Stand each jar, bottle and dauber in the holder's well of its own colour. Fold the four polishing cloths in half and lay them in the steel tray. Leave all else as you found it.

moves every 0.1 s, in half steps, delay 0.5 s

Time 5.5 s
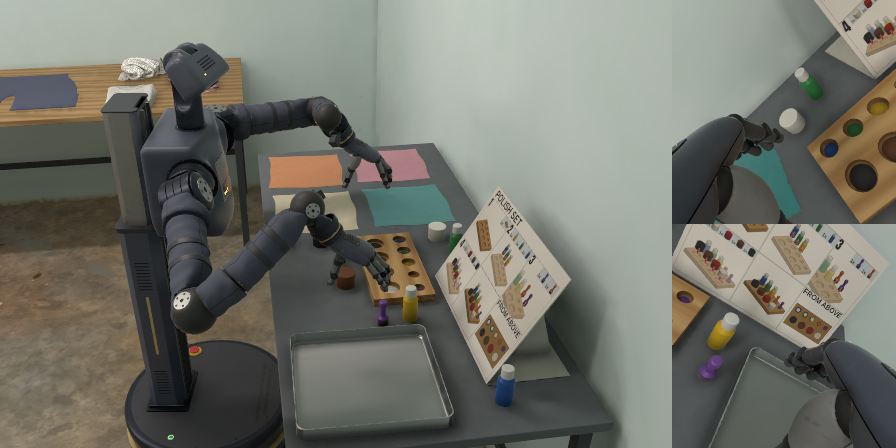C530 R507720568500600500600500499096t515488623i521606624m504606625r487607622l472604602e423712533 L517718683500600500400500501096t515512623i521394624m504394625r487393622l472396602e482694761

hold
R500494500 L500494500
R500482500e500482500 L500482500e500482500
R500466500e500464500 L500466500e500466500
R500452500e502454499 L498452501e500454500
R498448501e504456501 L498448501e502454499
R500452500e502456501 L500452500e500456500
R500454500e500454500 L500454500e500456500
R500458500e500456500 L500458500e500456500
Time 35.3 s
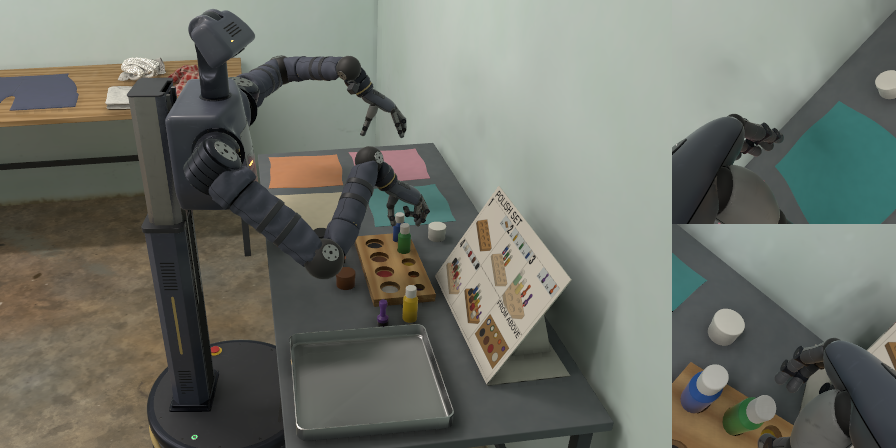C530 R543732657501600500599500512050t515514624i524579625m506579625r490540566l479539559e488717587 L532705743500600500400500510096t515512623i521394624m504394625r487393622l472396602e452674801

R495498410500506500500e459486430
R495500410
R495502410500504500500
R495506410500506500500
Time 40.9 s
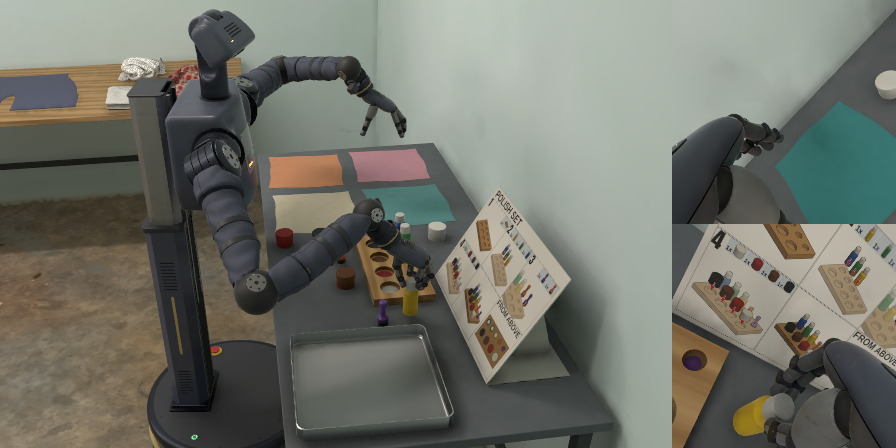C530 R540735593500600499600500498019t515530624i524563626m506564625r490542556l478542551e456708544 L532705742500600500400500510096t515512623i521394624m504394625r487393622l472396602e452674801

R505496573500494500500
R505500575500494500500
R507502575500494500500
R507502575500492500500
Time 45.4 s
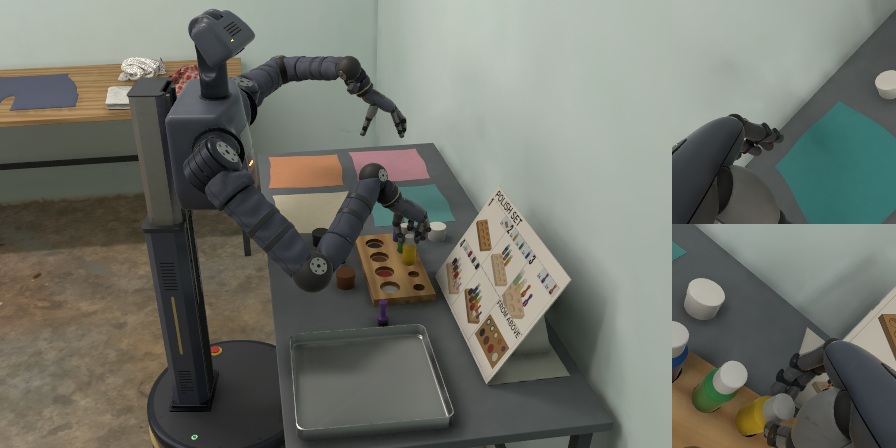C530 R544740647500600499599500512027t514526624i524566625m507567625r490543556l478542551e481721579 L532705743500600500400500510096t515512623i521394624m504394625r487393622l472396602e452673801

Rr500500502l501499504
Rr500500502l500500502
Rr500500502l500500501
Rr500500502
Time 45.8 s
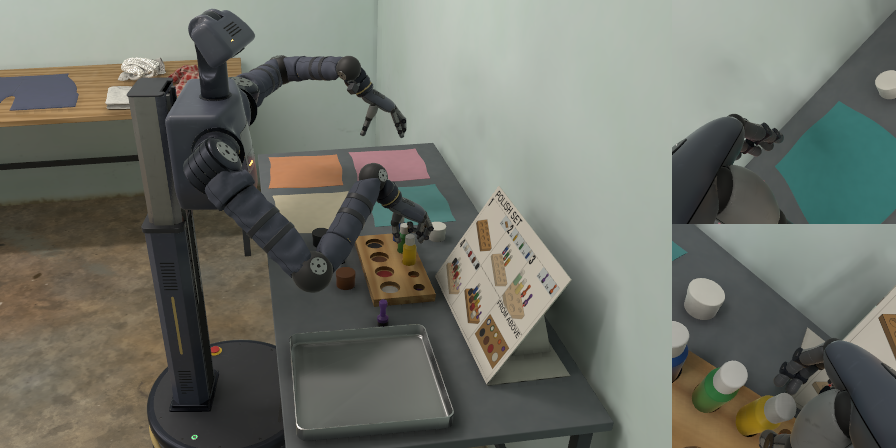C530 R544740647500600499599500512044t515517624i524576625m507577625r490541561l478540556e481721579 L532705743500600500400500510096t515512623i521394624m504394625r487393622l472396602e452673801

Rr500500502
R500494500
R500486500502500499500
R498476501
R498470499
R496464499
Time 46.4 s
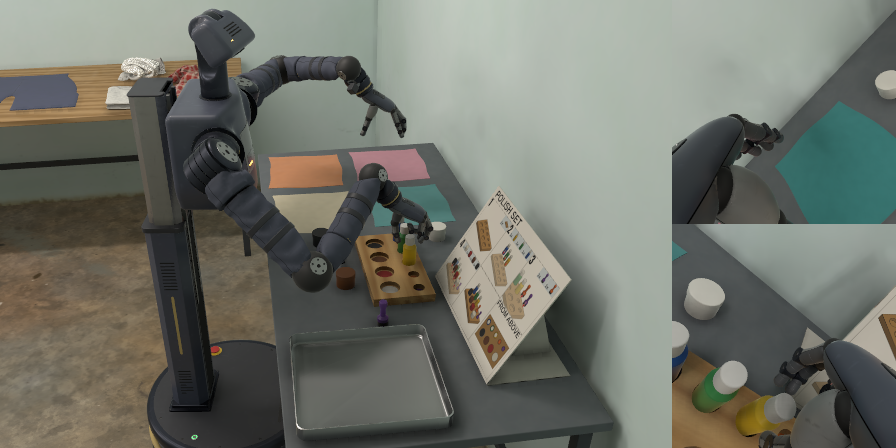C530 R544740647500600499599500512045t515517624i524576625m507576626r490540565l479539559e481721579 L532705743500600500400500510096t515512623i521394624m504394625r487393622l472396602e452673801

R494462500500498500500
R490468501500496500500
R488476501500496500500
R488484501500496500500
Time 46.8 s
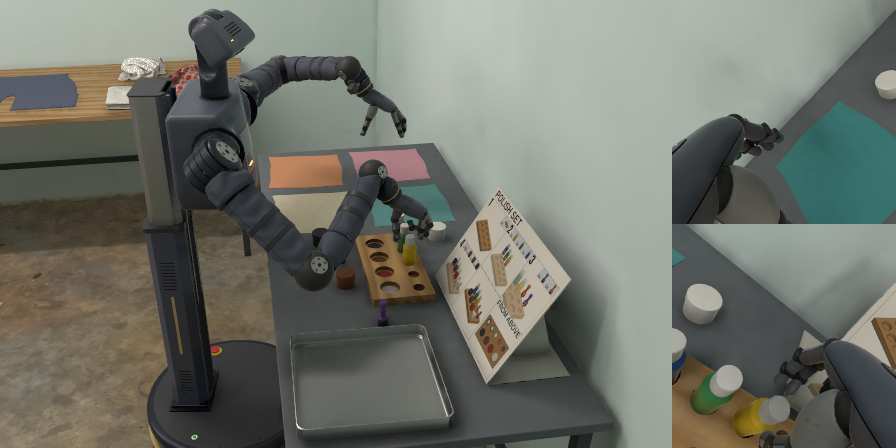C530 R544736647500600500599500512045t515517624i524576625m507576626r490540566l479539559e482719579 L532705742500600500400500510096t515512623i521394624m504394625r487393622l472396602e452673801

R492490500
R496494499
hold
hold
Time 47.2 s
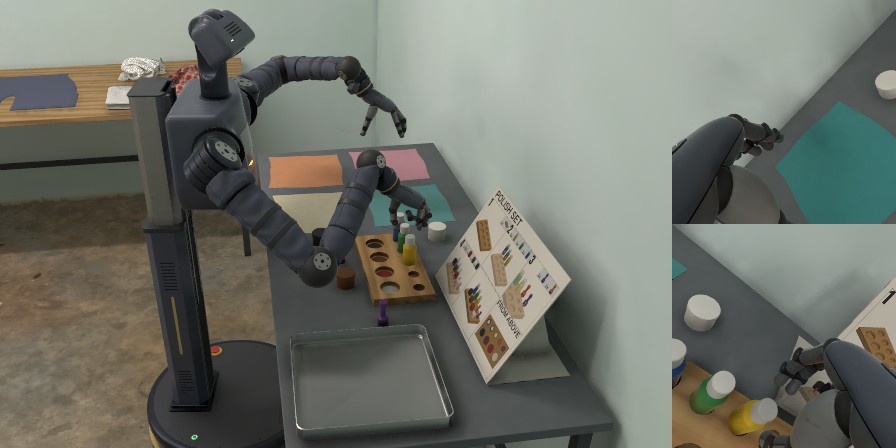C530 R542729647501600500599499514045t515517624i524576625m507576626r490540566l479539559e484717579 L532705743500600500400500510096t515512623i521394624m504394625r487393622l472396602e452673801

hold
B495500500
B482500500
B466500500
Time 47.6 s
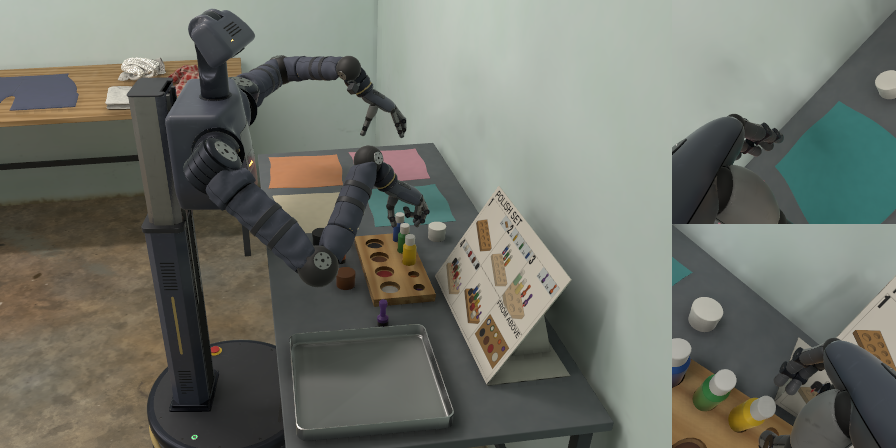C530 R541728647500600500599500515045t515517624i524576625m507576626r490540566l479539559e485717579 L532705743500600500400500510096t515512623i521394624m504394625r487393622l472396602e452673801

B455500500
B452500500
B456500500
B468500500
B485500500
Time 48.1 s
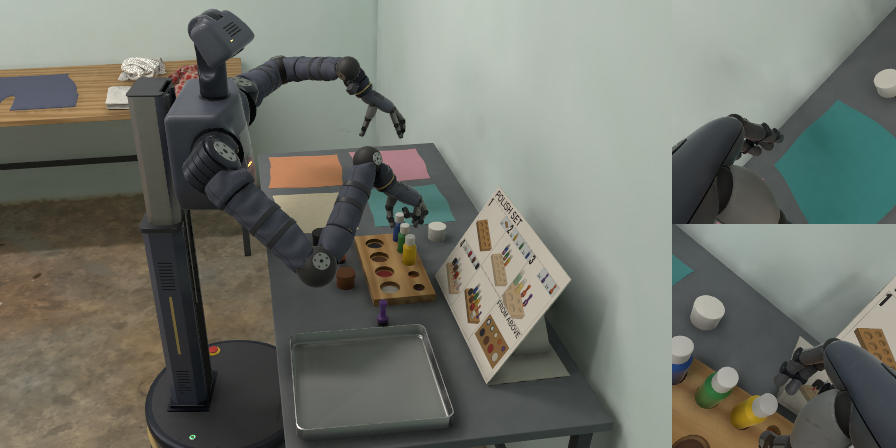C530 R538729647500600500599500515045t515517624i524576625m507576626r490540566l479539560e477717579 L528706743499600500400499510096t515512623i521394624m504394625r487393622l472396602e444673801

hold
hold
hold
hold
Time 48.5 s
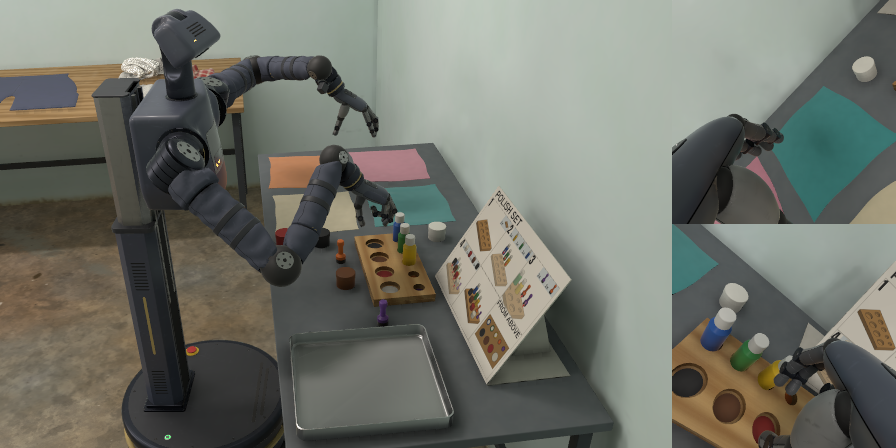C530 R516727647501600500599499516045t515517624i524576625m507576626r490540566l479539560e459717579 L507704743500600500400500510096t515512623i521394624m504394625r487393622l472396602e426673802

hold
hold
hold
hold
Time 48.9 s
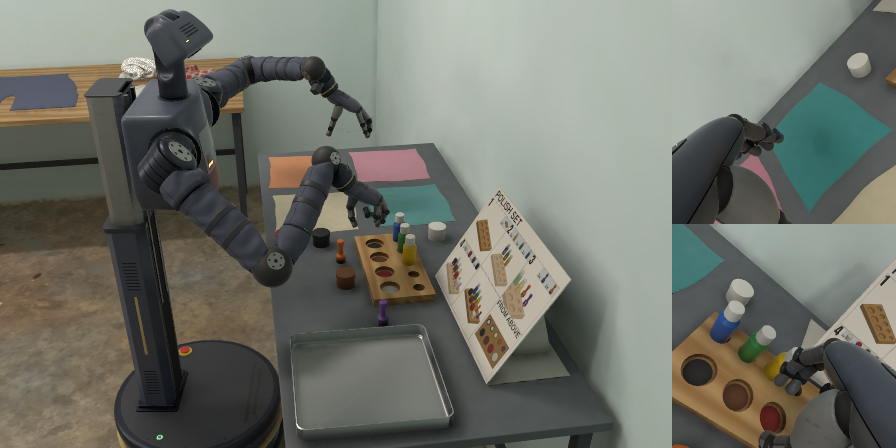C530 R516728647500600500599500515045t515517624i524576625m507576626r490540566l479539560e459717579 L506705743500600500400500510096t515512623i521394624m504394625r487393622l472396602e426673802

hold
R491500504500498500500m500499500
R484504508500494500500t500501500i500499500
R475508515500490500500
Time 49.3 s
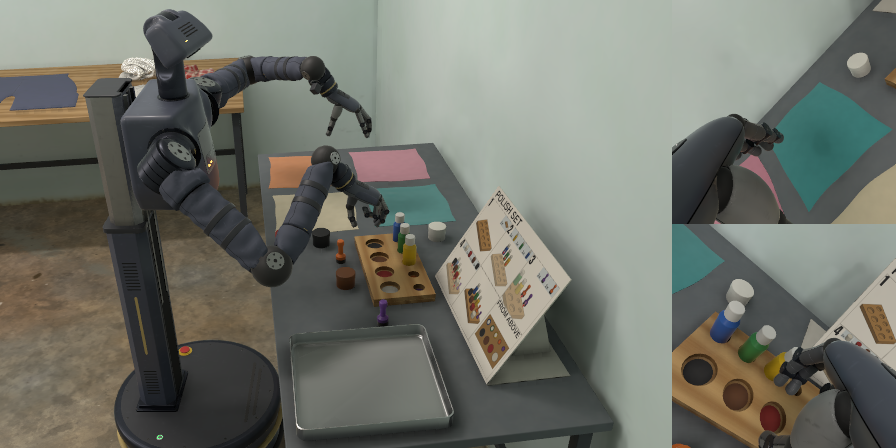C530 R515728647500600500599500516045t515517624i524576625m507576626r490540566l479539560e459717579 L506705743500600500400500510096t515512623i521394624m504394625r487393622l472396602e426673802

R467512517500488500500
R460516521500486500500
R458522521500484500500
R460528521500484500500
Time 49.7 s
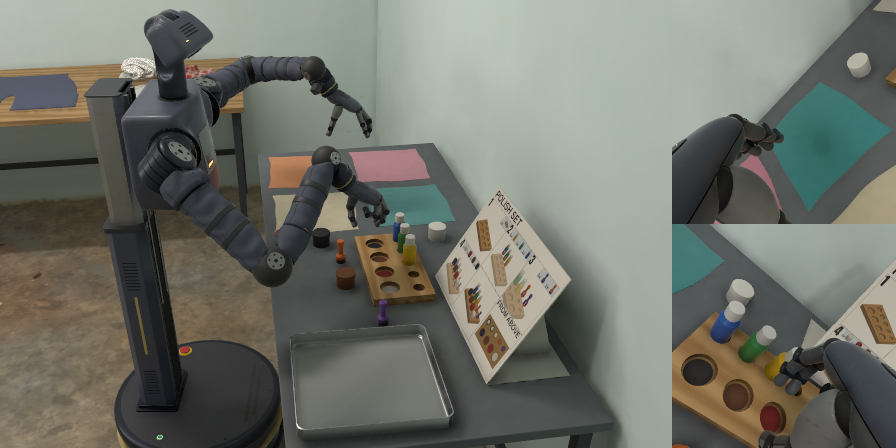C530 R514728648500600500599500517044t515517624i524576625m507575626r490540566l479539560e458717579 L506705743500600500400500510096t515512623i521394624m504394625r487393622l472396602e426673802

R464532520501486502500
R471534516501490502500
R478532512500494500500
R486524508500496500500
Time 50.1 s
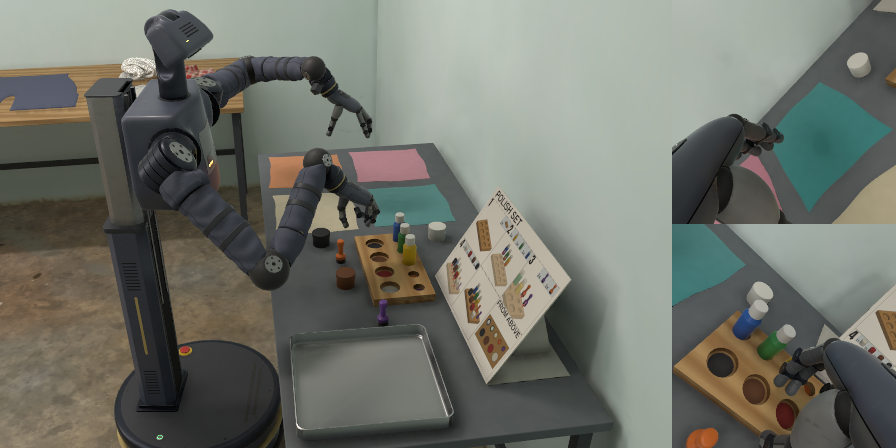C530 R507731652501600500597499526043t515518624i524576625m507575626r490540566l479539560e455720578 L506705743500600500400500510096t515512623i521394624m504394625r487393622l472396602e426673802

R491516504
R496508501500498500500
hold
hold
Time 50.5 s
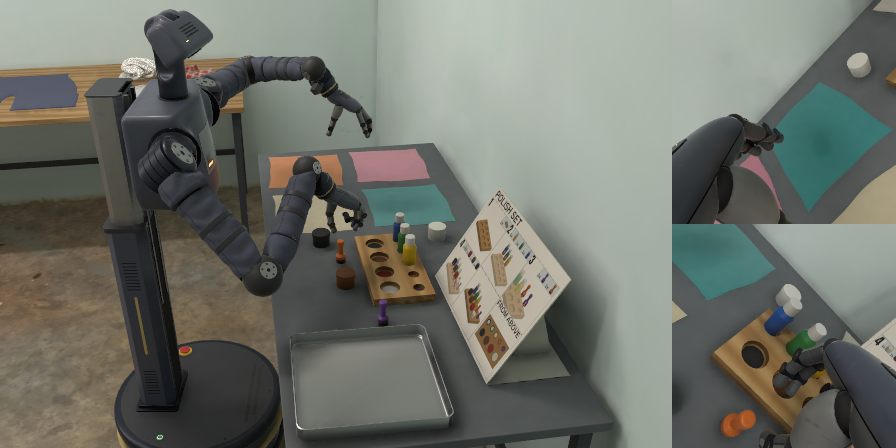C530 R500738656500600500594500535043t515518624i524576625m507575626r490540566l479539560e452724578 L506705743500600500400500510096t515512623i521394624m504394625r487393622l472396602e426673802

R500514500t500504500i500496500m500495500
R500530500i500495500
R499536498t500504500
R499534498m500498499
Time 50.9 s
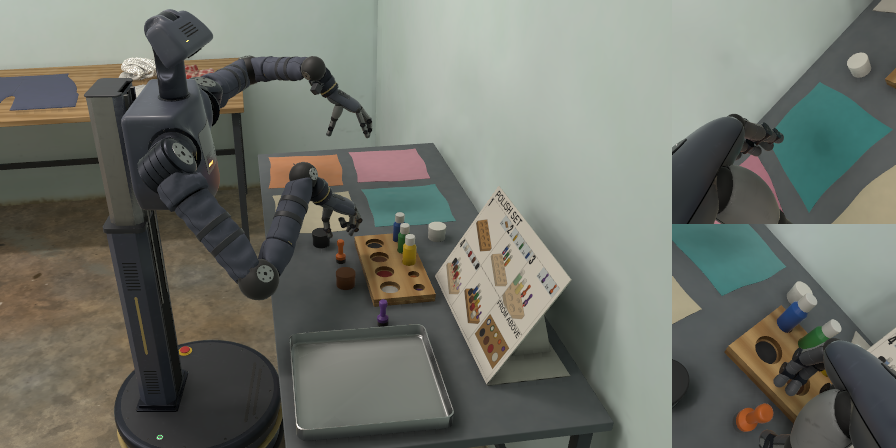C530 R498741656500600500593500536043t515518624i524576625m507575626r490540566l479539560e450725577 L506705743500600500400500510096t515512623i521394624m504394625r487393622l472396602e426673802

R500520500t500508499i499496500m499496499r500500498l500500499
Rt500501500i500499500m500499500r499500500l501500500
R501500502m500501500r500500501
Ri500502500l500500501
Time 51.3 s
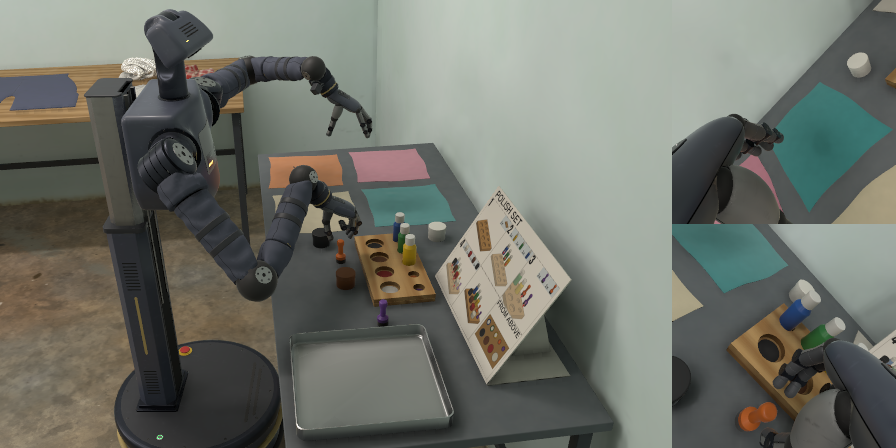C530 R498745656500600500593500536036t515521624i524572625m507571626r490540566l479539560e448726577 L506705743500600500400500510096t515512623i521394624m504394625r487393622l472396602e426673802

R500500500t500503500i500496500m500496500
Rt500504500i500495500
Rt500504500i500495500
Rt500504500i500495500m500495500
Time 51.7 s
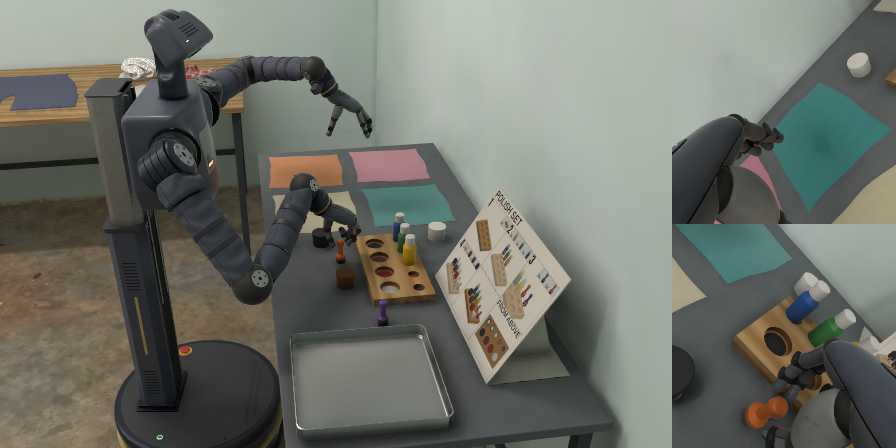C530 R498748656500600500593500536029t515525624i524569625m506568625r490540565l479539559e447727576 L506705743500600500400500510096t515512623i521394624m504394625r487393622l472396602e426673802

Ri500495500m500495500
Rt500504500i500495500m500495500
Rt500504500i500495500m500495500
Rt500499500i500494500m500495500
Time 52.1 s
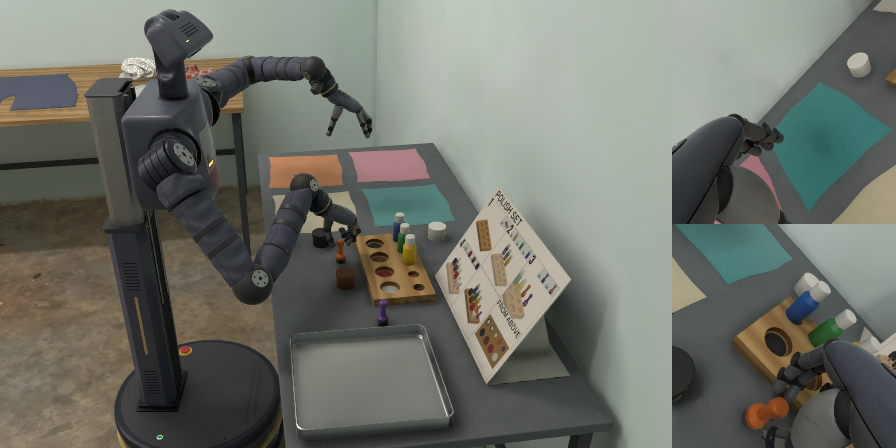C530 R498748656500600500593500536024t515527624i524566625m506565625r490540566l479539560e447727576 L506705743500600500400500510096t515512623i521394624m504394625r487393622l472396602e426673802

Rt500503499i499498499m500499499
Rt500510497i499497498m500498498r500500498l500500498
Rt501516496i499496498m499497498r500500497l501500497
Ri499494498m499495498
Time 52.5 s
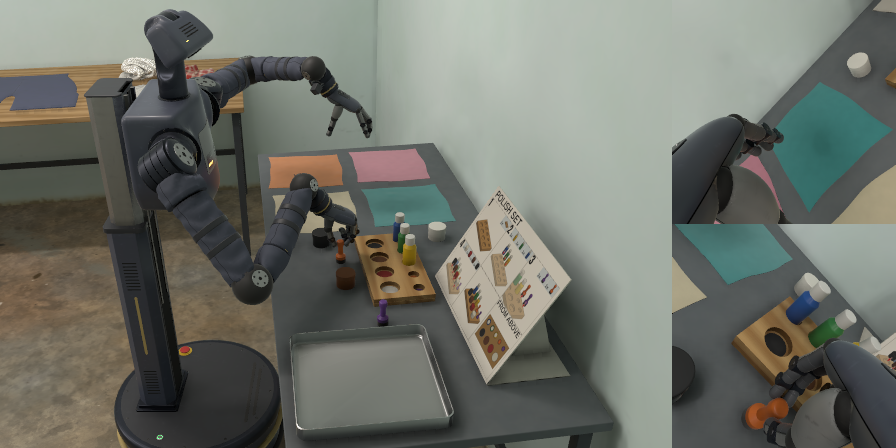C530 R498748656500600500593500536016t515530624i524560626m506560625r490540566l479539560e447727576 L506705743500600500400500510096t515512623i521394624m504394625r487393622l472396602e426673802

Ri498493497m500493497r500500497l501501497
Ri498491497r500500497
Rt502513496m500493497l500500498
Ri499492498r500500497l500500498
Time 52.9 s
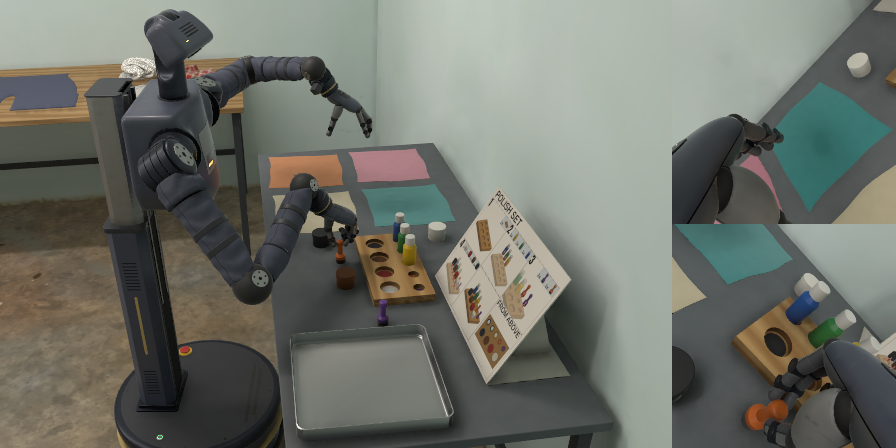C530 R498748656500600500593500536014t515531624i524559625m507559625r490540565l478539559e447727576 L506705743500600500400500510096t515512623i521394624m504394625r487393622l472396602e426673802

hold
Rr500500497l500501498
hold
R500498500r499501498l500501498
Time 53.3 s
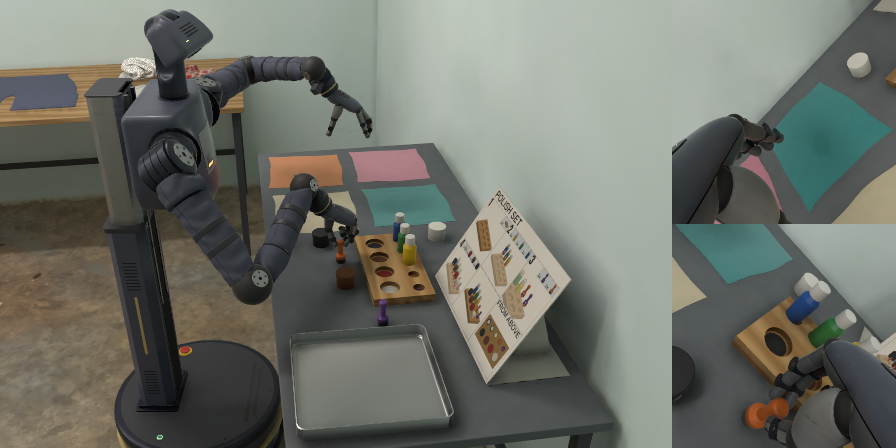C530 R498748656500600500593500536012t515532624i524559625m507559625r491540561l479540555e447727576 L506705743500600500400500510096t515512623i521394624m504394625r487393622l472396602e426673802

R500486500
R501472498
R505460495500502500500r500501499l500501499
R512452489
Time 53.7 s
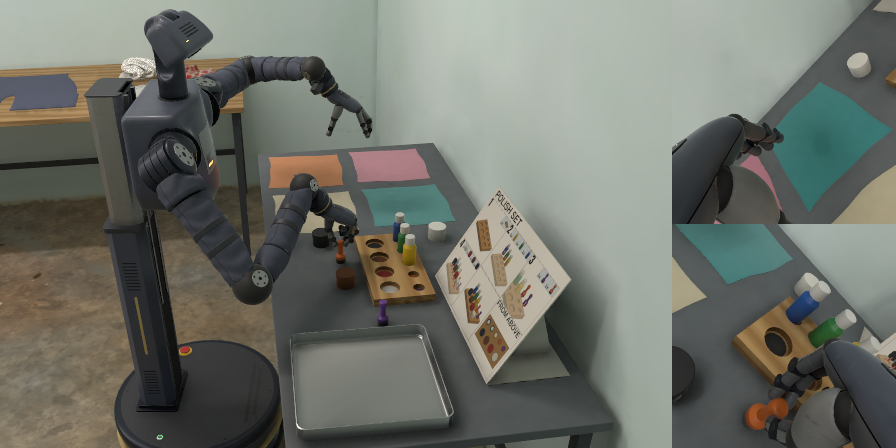C530 R498748656500600500593500536012t515532624i524559626m506559625r491540558l479541553e447727576 L506705743500600500400500510096t515512623i521394624m504394625r487393622l472396602e426673802

R526456473500504500500
R540468456500508500500i498492497r500502499e512472476
R550478448500510500500
R554484446500510500500
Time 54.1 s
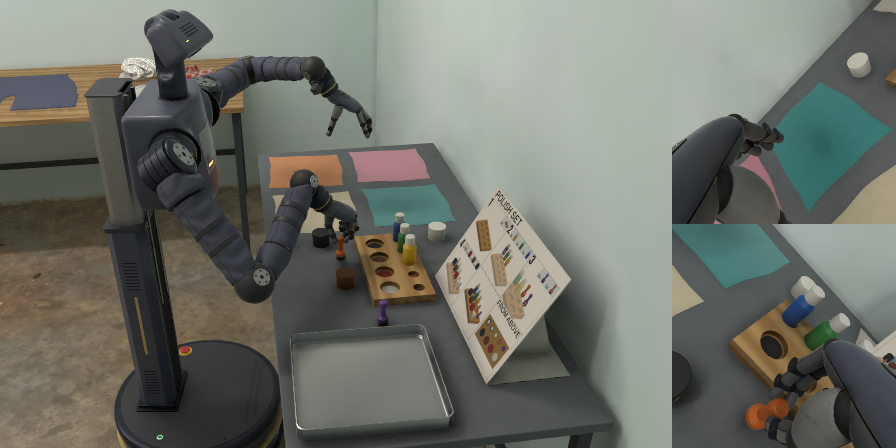C530 R499743656500600500593500536012t515532624i524559626m506559625r490541557l478542552e449726577 L506705743500600500400500510096t515512623i521394624m504394625r487393622l472396602e426673802

R555490450500510500500
R558492454500512500500
R564496459500512500500
R567500464500510500500
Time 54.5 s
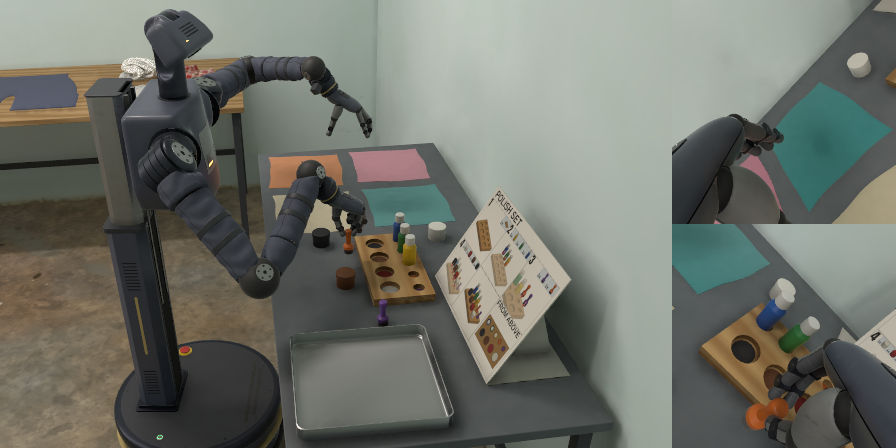C530 R507736648500600500595500531012t515532624i524559626m506559625r490543556l478542551e452720573 L506705743500600500400500510096t515512623i521394624m504394625r487393622l472396602e426673802

R569502470500510500500
R570502473499510498500
R571504477499510498500
R570506482499508498500
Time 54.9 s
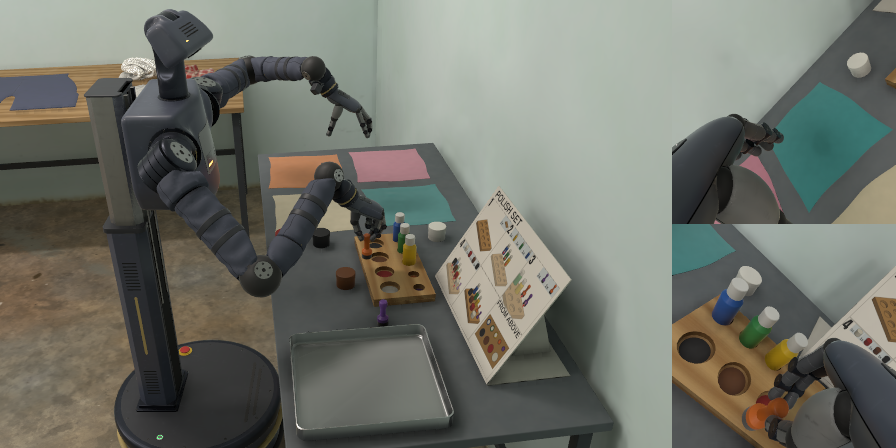C530 R519734638500600500597500523012t515532624i524559625m506559625r490543556l478542551e453717571 L506705743500600500400500510096t515512623i521394624m504394625r487393622l472396602e426673802

R561516490499506498500
R548522496499506498500
R531522500
R519516501
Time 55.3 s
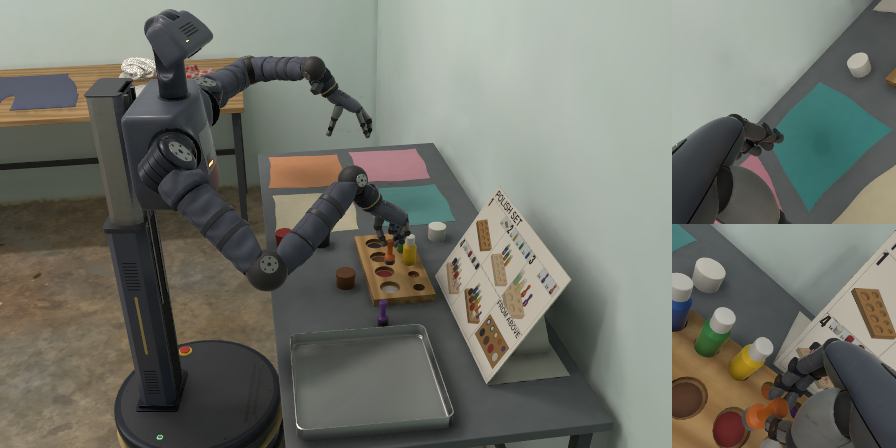C530 R534735632500600500599500516012t515532624i524559625m506559625r490543556l478542551e458714574 L506705743500600500400500510096t515512623i521394624m504394625r487393622l472396602e426673802

R508510500
hold
hold
hold
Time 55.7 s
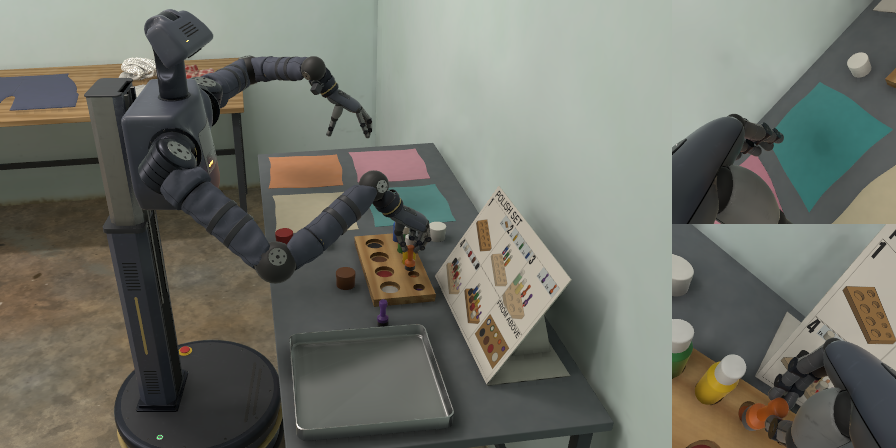C530 R545739631500600500599500513012t515532624i524559625m506559625r490543556l478542551e461713578 L506705743500600500400500510096t515512623i521394624m504394625r487393622l472396602e426673802

R500500500
hold
R501504502
R501506502
R499508502
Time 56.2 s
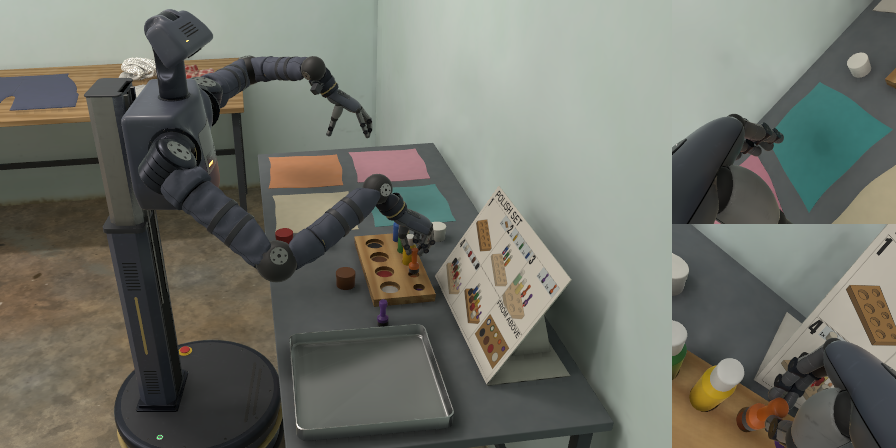C530 R546740631500600500599500513012t515532624i524559625m506559625r490543556l478542551e461713579 L506705743500600500400500510096t515512623i521394624m504394625r487393622l472396602e426673802

R498508501
R500510500
R500512500
R500512500
R500512500
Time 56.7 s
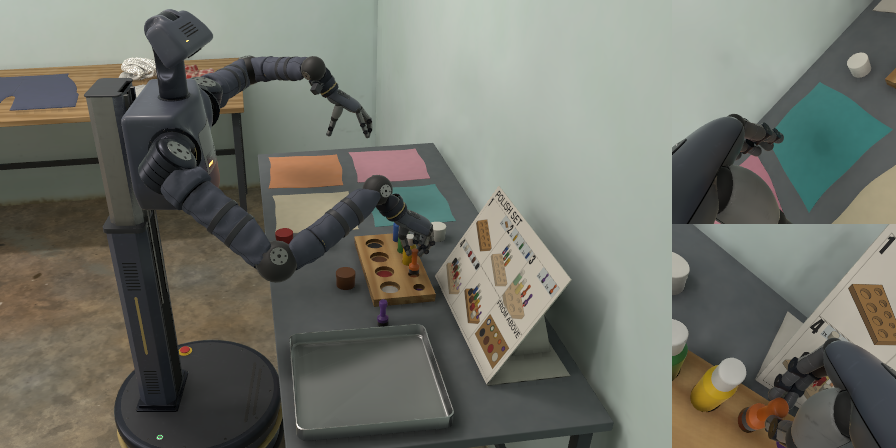C530 R546741631500600500599500512012t515532624i524559625m506559625r490543556l478542551e461714579 L506705743500600500400500510096t515512623i521394624m504394625r487393622l472396602e426673802

R500510500
R498510501
R498508501
R500506500
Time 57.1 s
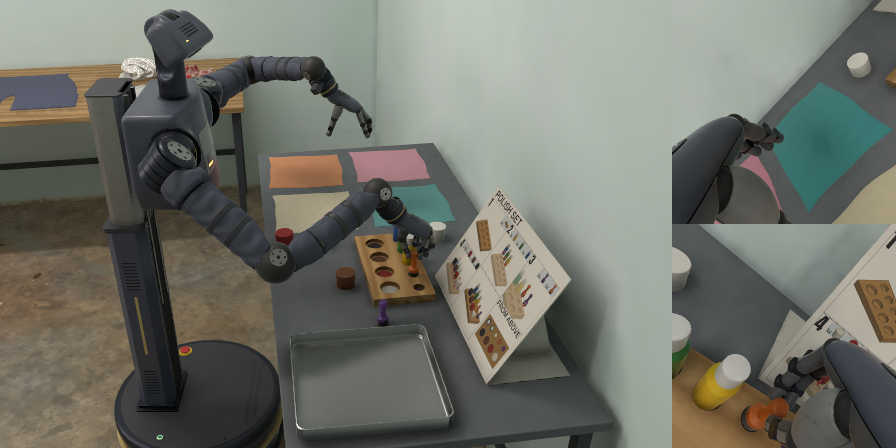C530 R546744631500600500599500513012t515532624i524559625m506559625r490543556l478542551e460715579 L506705743500600500400500510096t515512623i521394624m504394625r487393622l472396602e426673802

R500506500
hold
hold
R500500500
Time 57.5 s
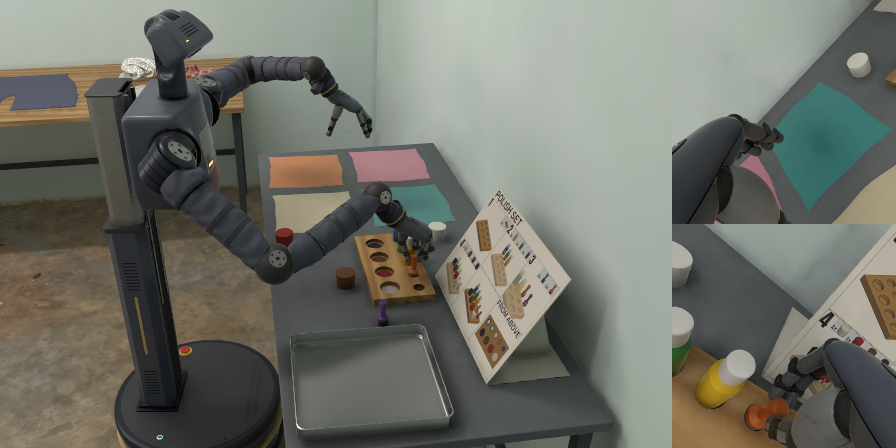C530 R546746631501600500599499513012t515532624i524559625m506559625r490543556l478542551e460716580 L506705743500600500400500510096t515512623i521394624m504394625r487393622l472396602e426673802

hold
hold
hold
R500500500
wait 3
